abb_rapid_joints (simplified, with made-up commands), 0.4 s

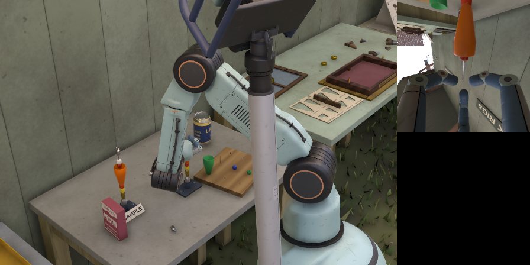R joints -29 39 126 -99 90 108, 468 -4 227, 62 -78 -4, 71 54 46, 23, tips 0 -20 131, 16 9 131, -17 10 131. Torso joints 287. Base. Camera -665 917 1119, 65 -56 -52, -66 -75 -2
MoveAbsJ [-29.4,38.8,125.7,-99.3,89.5,107.8], v10, fine, tool0;
g_MoveTo 23.2;
Set_thumb [0.0,-20.3,131.4];
Set_index [16.3,9.3,131.2];
Set_middle [-17.0,9.9,130.9];
Set_torso [287.5];
Set_base [0.0,0.0,0.0];

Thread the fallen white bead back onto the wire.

MoveAbsJ [-32.3,32.1,122.5,-89.3,79.6,100.4], v100, fine, tool0;
g_MoveTo 25.2;
Set_thumb [0.0,-20.9,133.1];
Set_index [17.9,10.2,133.1];
Set_middle [-18.5,10.6,132.7];
Set_base [-0.1,0.0,0.0];
